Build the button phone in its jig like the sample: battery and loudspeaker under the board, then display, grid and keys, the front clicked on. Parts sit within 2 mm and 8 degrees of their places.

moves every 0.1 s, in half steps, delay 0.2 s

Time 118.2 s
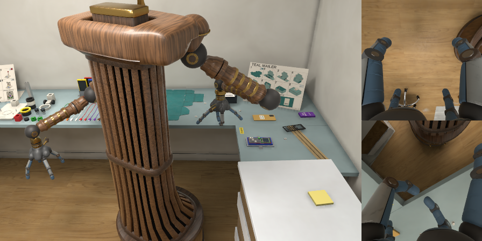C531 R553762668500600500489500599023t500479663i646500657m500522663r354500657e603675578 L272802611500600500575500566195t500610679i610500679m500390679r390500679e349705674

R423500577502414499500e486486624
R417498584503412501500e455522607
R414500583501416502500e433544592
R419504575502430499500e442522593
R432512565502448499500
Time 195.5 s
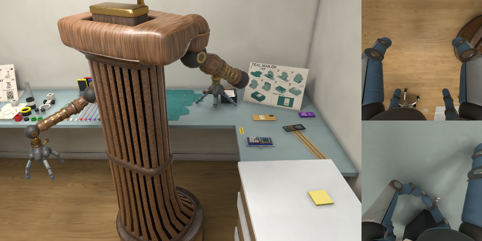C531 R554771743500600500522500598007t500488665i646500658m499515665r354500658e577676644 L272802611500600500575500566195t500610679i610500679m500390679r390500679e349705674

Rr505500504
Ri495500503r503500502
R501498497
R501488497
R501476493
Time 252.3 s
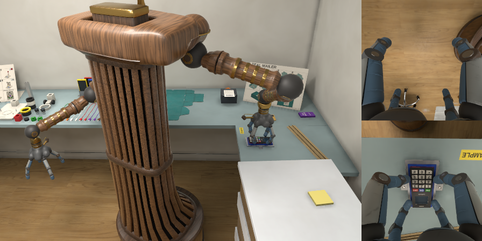C531 R610763621500600500575500567088t500446679i553500678m500554679r446500679e608637533 L272802611500600500575500566195t500610679i610500679m500390679r390500679e349705674

R506484499500500489500t500512500i489500500m500488500r512500500e503488503
R514490498498500481500t500507500i489500500m500494500r511500500e504492505
R522496499498502475500t500502499i497500499m500496499r504500499e502502505
R523498499499502472500t500501500i500499500m500498500r501500500
R523498499499502472500i501500500m500499500r501500500
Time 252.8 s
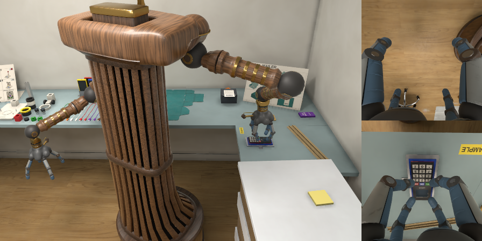C531 R613758621510599499574493566058t500462679i538500679m500540679r462500679e609634533 L272802611500600500575500566195t500610679i610500679m500390679r390500679e349705674

R516498497499502478500t500503500i496500500m500497499r504500499
R508498499500500485500t500501500i499500501m500498500r502500500
R504502500i501500500m500499500
R500508500499500498500t500502499i499500499m500497499r503500499
R499510498t500501500i498500500m500499500r501500500
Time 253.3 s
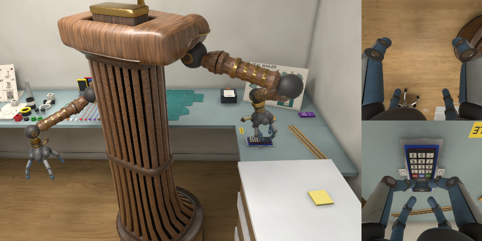C531 R618758621529596498572479566054t500463678i537500679m500537678r464500678e608637533 L272802611500600500575500566195t500610679i610500679m500390679r390500679e349705674

R499508498i497500499m500497499r502500499
R500506500t500501500i497500500r501500500
R500504500r502500500
R500506500m500498500
R500510500i499500500
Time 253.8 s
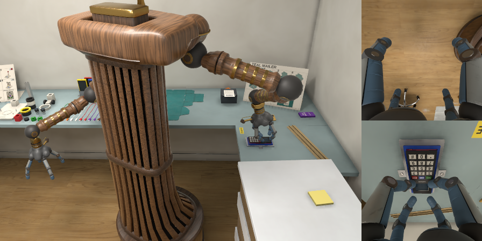C531 R618760621529596498573479566050t500465678i535500678m500534678r466500678e608639534 L272802611500600500575500566195t500610679i610500679m500390679r390500679e349705674

R502512499
R502514499t500500501
R503516501r501500500
R503516501
hold
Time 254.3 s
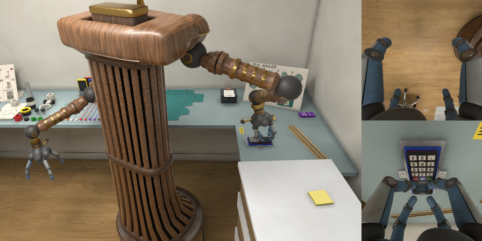C531 R617761620529596498573480566046t500467677i533502677m500533678r467500678e608639534 L272802611500600500575500566195t500610679i610500679m500390679r390500679e349705674

hold
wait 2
R505506502t500496502i502498501m500501500r499500500
R505498502t500487503i511498502m500511501r489500501e502494499
R503490501t500477502i522499502m500522501r477500501
R500484500t500474502i525499501m500525501r474500501
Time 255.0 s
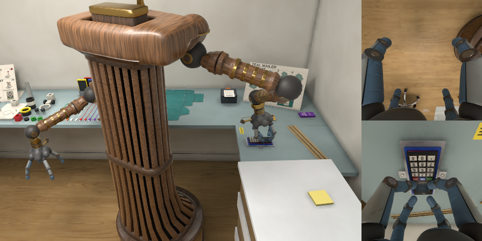C531 R617761621528596497573481566045t500468677i533501677m500533678r468500678e608639535 L272802611500600500575500566195t500610679i610500679m500390679r390500679e349705674

R497480499t500478500
R497476499502500504500t500490500
R491460500502500510500t500498500
R487444499500500515500
R480444500501498522500
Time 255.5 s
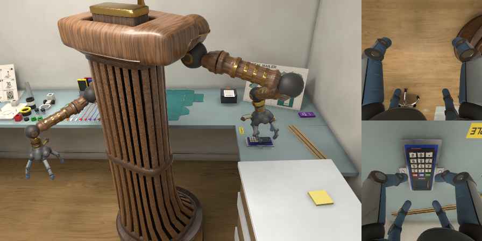C531 R618757621528596498573480566100t500439679i558500679m500558679r442500679e609636534 L272802611500600500575500566195t500610679i610500679m500390679r390500679e349705674

R477452501501498528500t500501500e502450490
R479468503503498527500e501460493
R484482503501498523500
R487494499500498515500
R492498501502500510500
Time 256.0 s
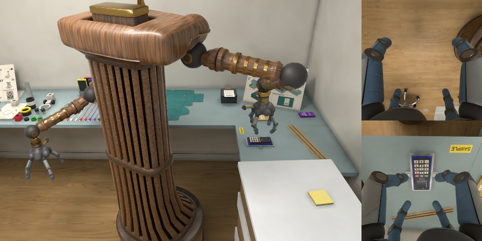C531 R611743621506600500575495566100t500440679i560500679m500559679r441500679e609623530 L272802611500600500575500566195t500610679i610500679m500390679r390500679e349705674

R496500500
hold
hold
hold
hold
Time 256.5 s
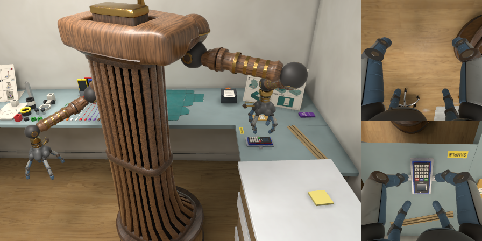C531 R610743621500600501575500567100t500440679i560500679m500559679r441500679e609623530 L272802611500600500575500566195t500610679i610500679m500390679r390500679e349705674

hold
hold
hold
hold
hold
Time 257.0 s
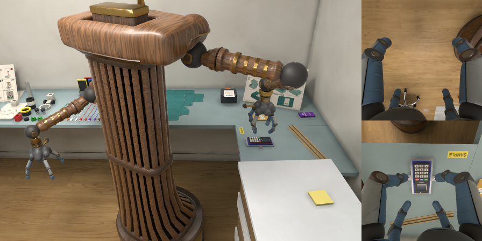C531 R610743621500600501575500567100t500440679i560500679m500559679r441500679e609623530 L272802611500600500575500566195t500610679i610500679m500390679r390500679e349705674

hold
hold
hold
hold
hold
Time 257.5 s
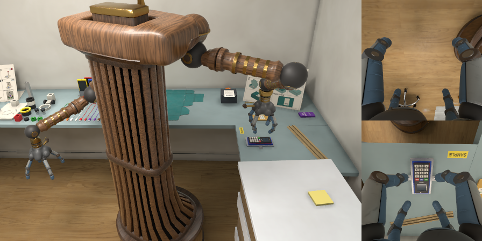C531 R610743621500600501575500567100t500440679i560500679m500559679r441500679e609623530 L272802611500600500575500566195t500610679i610500679m500390679r390500679e349705674

done
